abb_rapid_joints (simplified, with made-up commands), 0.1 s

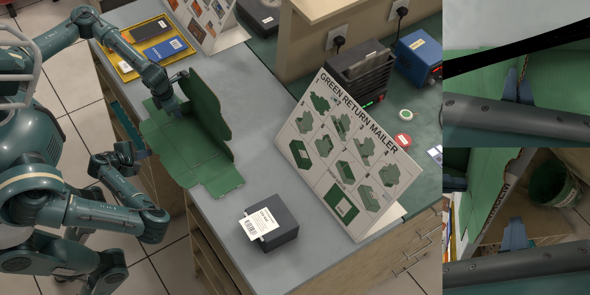R joints 65 23 -111 124 -5 -81 149, 386 21 816, 77 34 -54, -14 -73 -67, 0. L joints 90 29 -99 96 74 -75 70, 522 92 877, 28 -1 -96, -1 -100 1, 2. Torso joints 350. Base. Camera 247 -1022 2278, 21 54 -82, 93 -38 -1
T_ROB_R: MoveAbsJ [64.5,22.7,-111.3,124.4,-5.5,-81.0,148.6], v10, fine, tool0;
T_ROB_R: g_MoveTo 0.0;
T_ROB_L: MoveAbsJ [89.7,28.6,-98.5,95.6,73.6,-74.9,69.7], v10, fine, tool0;
T_ROB_L: g_MoveTo 2.3;
Set_torso [349.8];
Set_base [0.0,0.0,0.0];

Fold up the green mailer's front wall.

T_ROB_R: MoveAbsJ [68.4,30.2,-112.8,126.2,-5.8,-69.4,146.3], v300, fine, tool0;
T_ROB_L: MoveAbsJ [88.7,28.0,-99.1,93.9,73.8,-74.5,69.1], v80, fine, tool0;
T_ROB_L: g_MoveTo 0.0;
